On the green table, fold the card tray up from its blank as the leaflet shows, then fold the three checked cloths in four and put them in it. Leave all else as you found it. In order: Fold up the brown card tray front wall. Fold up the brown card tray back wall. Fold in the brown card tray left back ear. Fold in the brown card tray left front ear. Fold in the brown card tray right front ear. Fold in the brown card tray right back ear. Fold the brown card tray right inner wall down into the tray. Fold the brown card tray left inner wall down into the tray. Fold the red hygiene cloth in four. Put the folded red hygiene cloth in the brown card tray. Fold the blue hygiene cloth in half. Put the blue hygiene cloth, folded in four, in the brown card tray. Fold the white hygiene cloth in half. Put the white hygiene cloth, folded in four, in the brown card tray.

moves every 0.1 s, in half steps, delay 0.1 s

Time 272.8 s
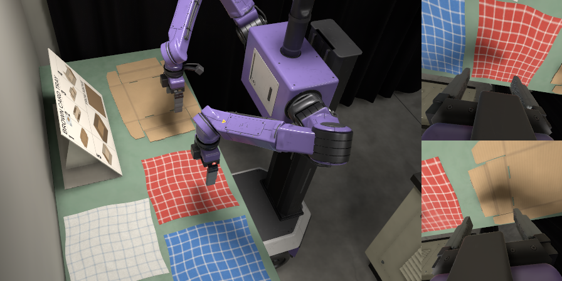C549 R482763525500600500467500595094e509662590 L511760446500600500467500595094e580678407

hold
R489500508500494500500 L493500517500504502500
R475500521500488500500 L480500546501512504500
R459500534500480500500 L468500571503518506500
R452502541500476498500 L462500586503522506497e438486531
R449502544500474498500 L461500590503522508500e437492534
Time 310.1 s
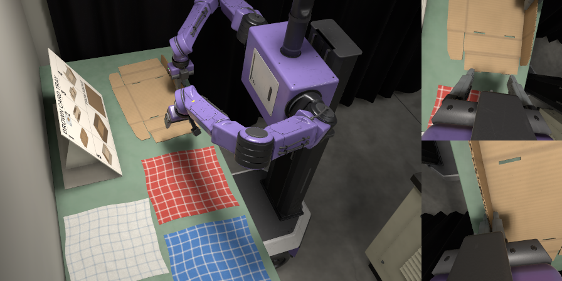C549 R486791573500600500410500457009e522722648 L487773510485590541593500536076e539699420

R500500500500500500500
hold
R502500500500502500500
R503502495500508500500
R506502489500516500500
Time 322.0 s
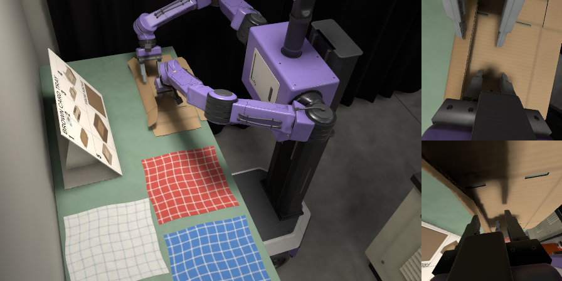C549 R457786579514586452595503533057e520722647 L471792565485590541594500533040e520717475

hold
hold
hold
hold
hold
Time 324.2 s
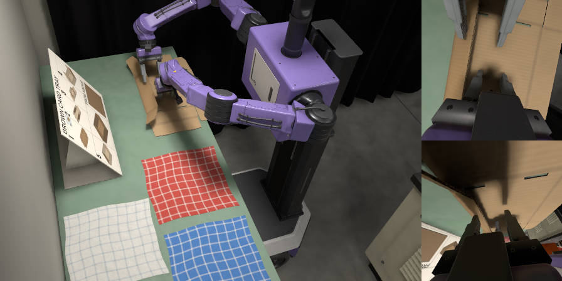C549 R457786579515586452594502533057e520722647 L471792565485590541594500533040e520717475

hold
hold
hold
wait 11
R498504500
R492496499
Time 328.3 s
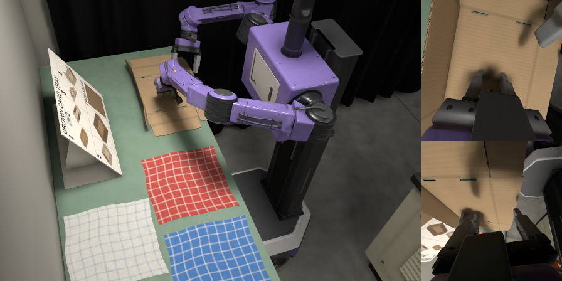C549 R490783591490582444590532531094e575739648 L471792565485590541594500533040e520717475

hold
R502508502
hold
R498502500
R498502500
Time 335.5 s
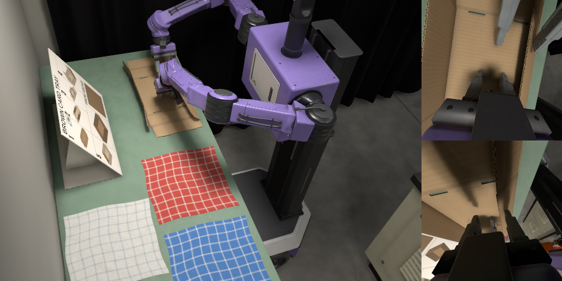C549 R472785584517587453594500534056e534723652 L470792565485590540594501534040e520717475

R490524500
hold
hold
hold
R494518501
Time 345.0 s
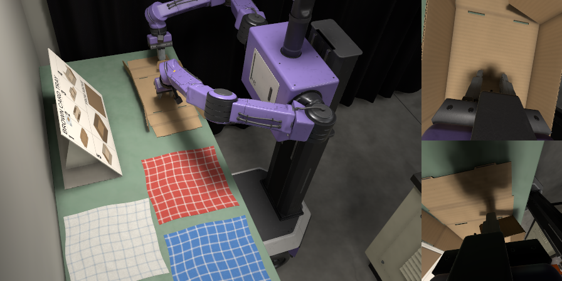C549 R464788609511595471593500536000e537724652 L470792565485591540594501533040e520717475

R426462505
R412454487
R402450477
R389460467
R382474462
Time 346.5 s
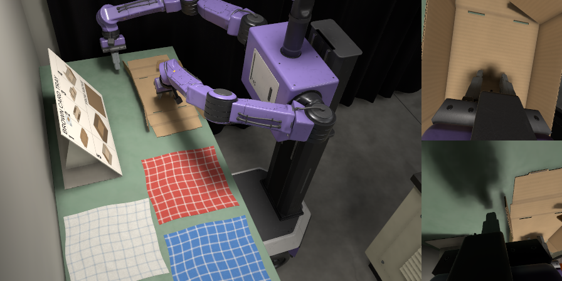C549 R419788597512595471593500536000e494720625 L470792565486591540594500533040e520717475

hold
R520506509
R539510515
R549510524
R545506527
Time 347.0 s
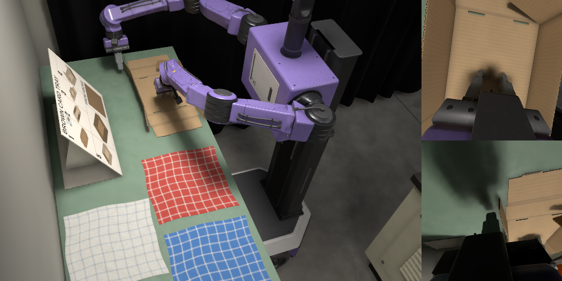C549 R423788599511595472593500536000e496719628 L470792565485590540594500533040e520717475

R541504523
R542504519
R547504514
R550504507
R555502498
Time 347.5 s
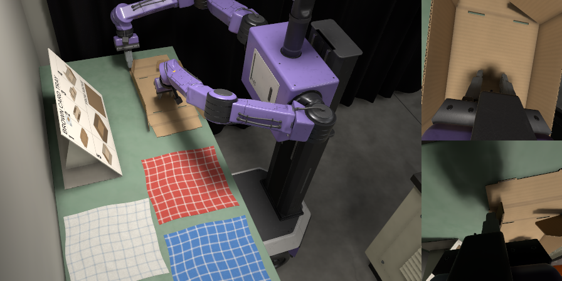C549 R432789603511595471593500536000e505719637 L470792565485590540594500533040e520717475

R555502488
R550500475
R547502465
R537502459
R529502456
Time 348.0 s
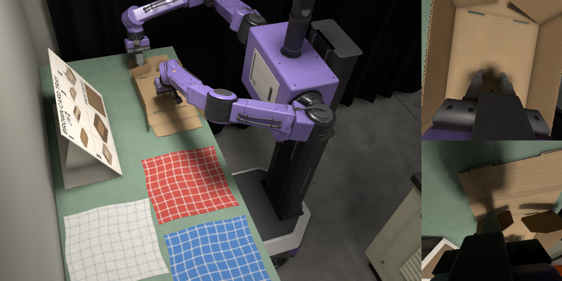C549 R444789598511595472593500536000e514720644 L470792565485591540594500533040e520717475

R518500454
R510500454
R502502453
R496502456
R491502459
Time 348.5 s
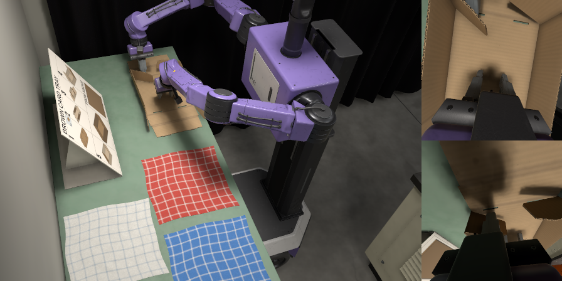C549 R447789589511595472593500536000e514720643 L470792565485591540594500533040e520717475

R487500462e477502486 Le498506502
R484500468
R483500475
R485502482
R487500486
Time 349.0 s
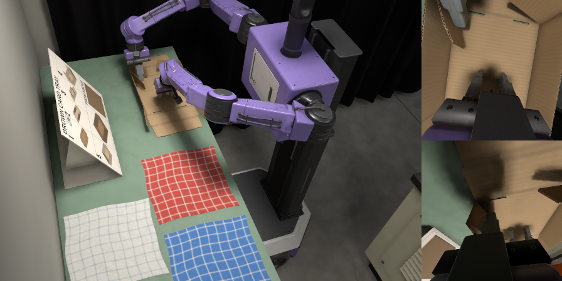C549 R444789581511595472593500536000e509720640 L470792565485591540594500533040e520717475

R492502491
hold
hold
hold
hold
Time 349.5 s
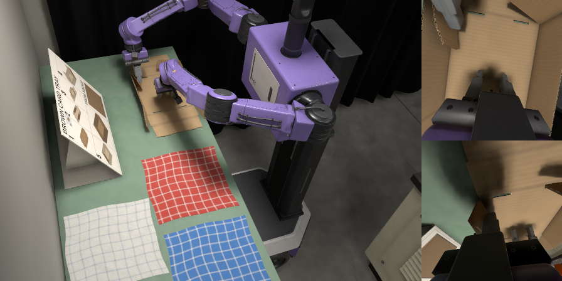C549 R443789580511595471593500536000e507720639 L470792565485591540594500533040e520717475

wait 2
R501500504
R509500517
R518500531
R521502547
R518502556
R508502559
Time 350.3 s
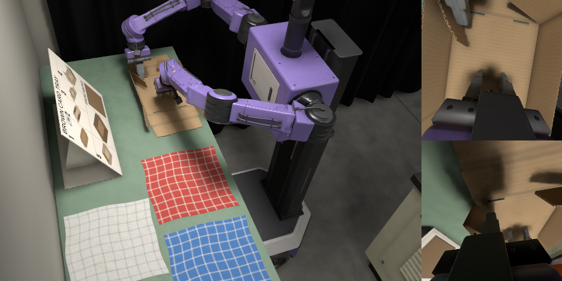C549 R446789584511595471593500536000e511720641 L470792565485590540594500533040e520717475

R498502559
R486502557
R475502555
R470502546
R467502534500500500500
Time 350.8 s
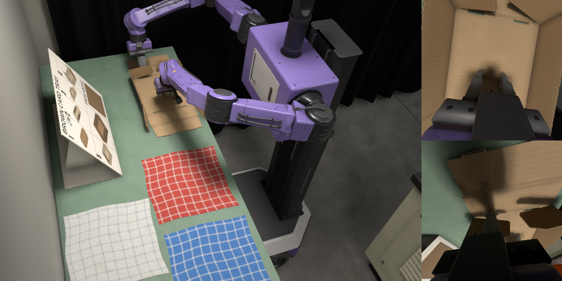C549 R445789597511595471593500536000e515721644 L470792565485591540594500533040e520717475

R477500520
R488500510
hold
hold
hold
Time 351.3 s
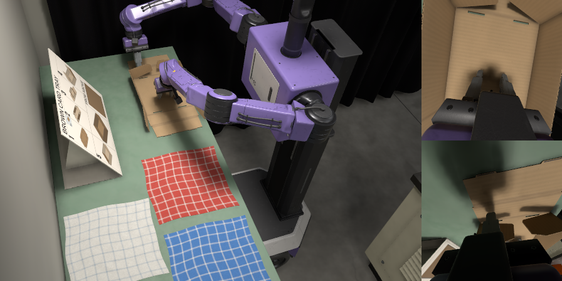C549 R441789601511595471593500536000e513720643 L470792565485591540594500533040e520717475

R498478502500488502510 L505512491
R497454507503476506509 L505512481e497506480
R497438509503468508500 L506512466
R499440504503464508500 L506512454
R498450502503464508500 L505512448
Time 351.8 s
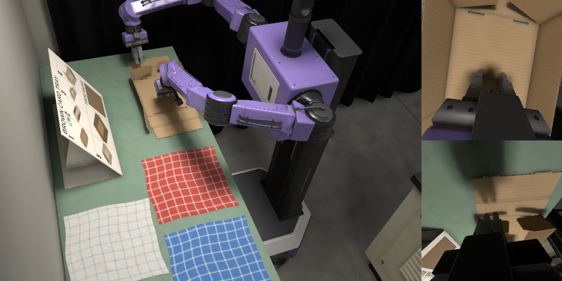C549 R441781603511596474588503548008e513719643 L471792562486590540594500533040e519717472

R498464500503464506506 L503512449
R502476498505464505500 L502512455
R506484491505464505507 L501508461498500498495
R513488481503464508500 L501492471
R520490474503464508504 L501472482498500498494
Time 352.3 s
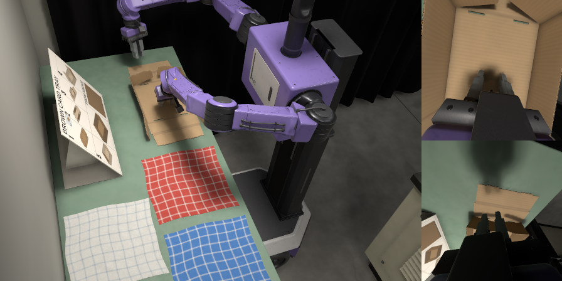C549 R441774602513597480571505570017e512718643 L472792553486590540594500533035e519714463

R525490469503464508500 L500450490e503474485
R530490464503464508503 L501442494498500500493e504474487
R533492458503464508500 L500448490
R534494453503464506504 L497456482498500498493
R534496453503464506500 L488462466493500497500
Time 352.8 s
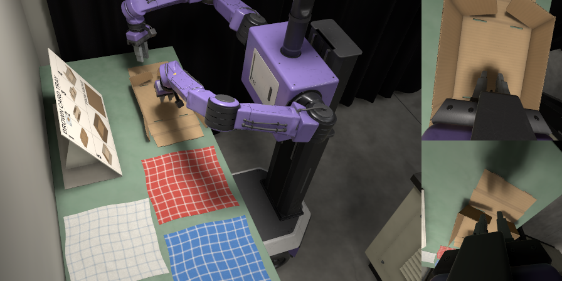C549 R447772594512598486549507587028e514718643 L472783551486591539594500533015e520709460

R533498456503464506503 L479468451491498495493
R531498460503464508500 L465470429489496496500
R530500460503464508504 L458476414489496496493
R528502461503464508500 L453482405489498496500e506500462
R527504459503464506503 L452490403489498496500e504508465
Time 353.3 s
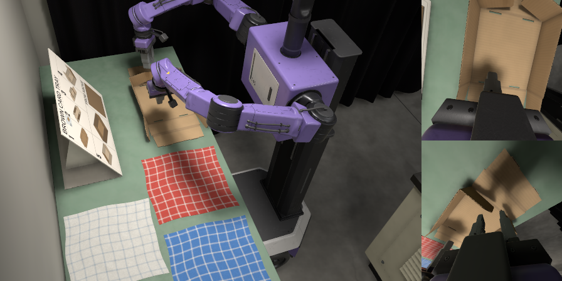C549 R454772585509599491523506597035e514718643 L466776537488594533594500535000e521705455

R527508459503466506500 L453498405
R525510459503466508504 L453502405
R526512461503464508500 L456506412498500498500
R524514463503464508503 L460510422
R522518466501464506500 L466512437
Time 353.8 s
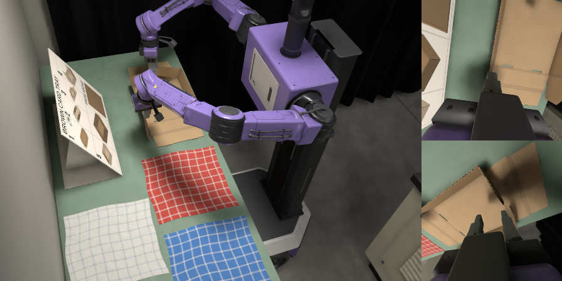C549 R460774577506600496496504600045e512717642 L456776517489595529593500536000e523707446

R517524473501464506500 L472516454
R515534479501468506500 L478528467
R512550486503472506505e493514497 L482540479e498514502
R508576490503476506500e493520495 L485552486e494538503
R505592493503480504500 L488554492
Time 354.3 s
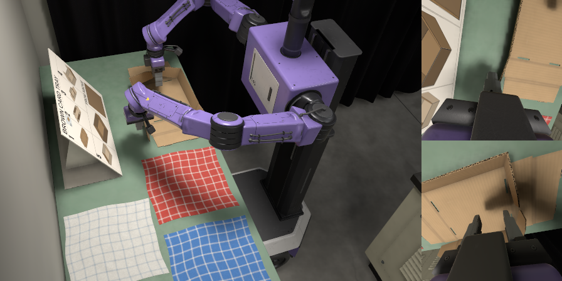C549 R463781571502600499472502596050e510718641 L450781508490595529593499535000e523711444

R503576495501486504500 L491540494
R500544498 L495520497
R502520500
R502510502
R500508500 L500498500
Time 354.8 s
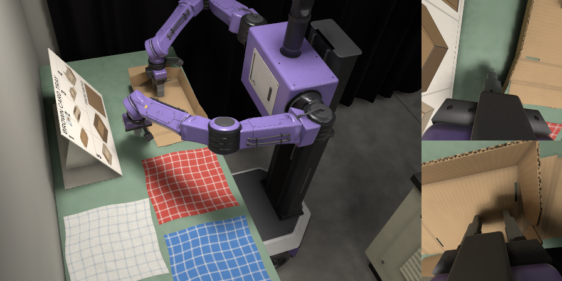C549 R464794571500600500464500593050e508721640 L449788507490595529593499536000e522716445

R500508500
R500510500
R500512500
hold
hold
hold
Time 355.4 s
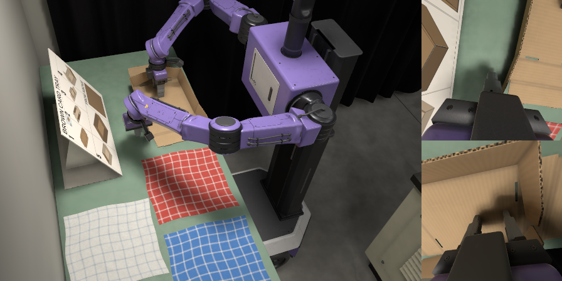C549 R464794571500600500464500593050e508721640 L449787507489595529593500536000e522716445

hold
hold
L496502501
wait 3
L522506508
L544512517500498500500
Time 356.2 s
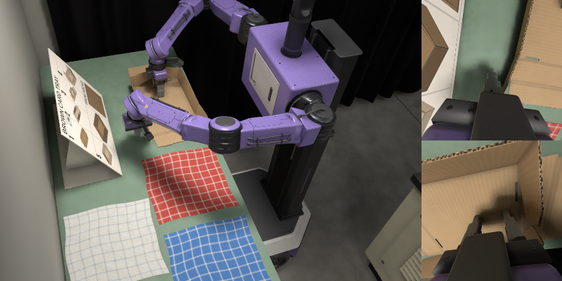C549 R464794571500600500464500593050e508721640 L449787507489595529593500536000e522717445

L558510518
L557506514
L551502511
L547506514e509490480
L542506521
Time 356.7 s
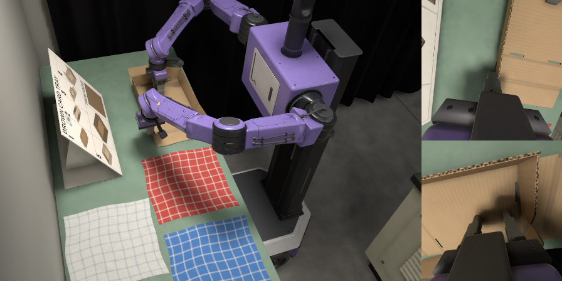C549 R464794571500600500464500593050e508721640 L461788511488595529593500537000e524711440

L540504530
L536502540
L531502547
L522502555
L510502557
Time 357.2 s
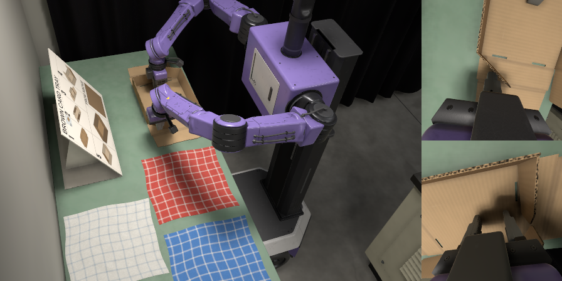C549 R464794571500600500464500593050e508721640 L469789518489595529593500537000e524709440

L500500557
L491500552
L482500548e489516541
L475502543
L470502538
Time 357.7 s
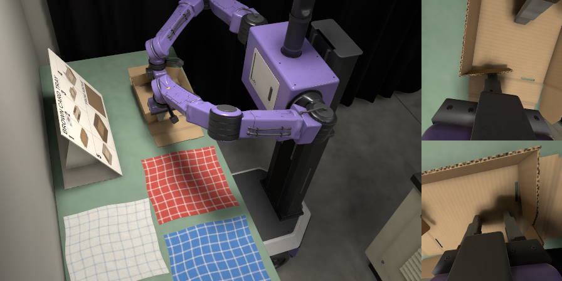C549 R464794571500600500464500593050e508721640 L468789530489595528593500536000e521709450

L467500532
L464500527
L463500521
L466502514
L471502509
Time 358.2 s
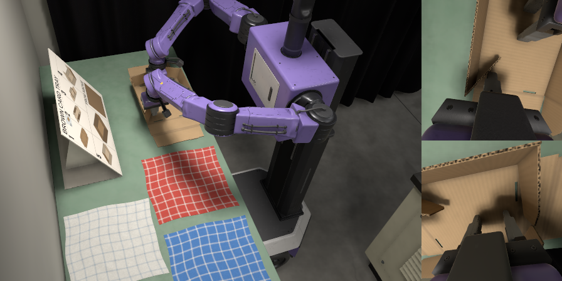C549 R464794571500600500464500593050e508721640 L461789536489595528593499536000e520713459

L477502506
L480500503
hold
hold
L496502501
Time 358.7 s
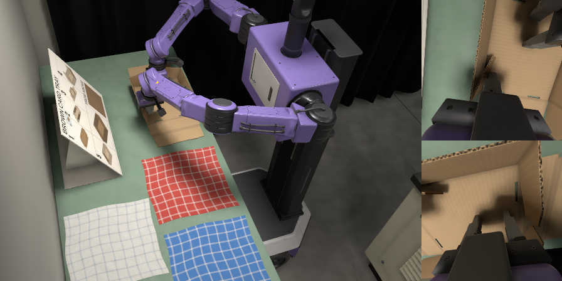C549 R464794571500600500464500593050e508721640 L457789537489595529593500536000e519716463

hold
hold
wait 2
L502502500
L515502495
L533502490
